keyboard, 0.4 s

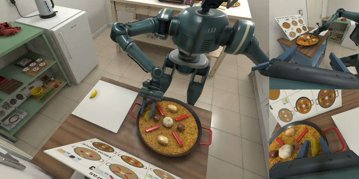R 56 612 370, -27 58 -77, -91 11 40, 37. L 572 430 451, -94 31 -10, -3 22 98, 110. Base. Camera 664, -1 76 65, 100 1 0

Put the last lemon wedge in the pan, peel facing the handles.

R> a54 r41 w39 i1 q1 j2 z8
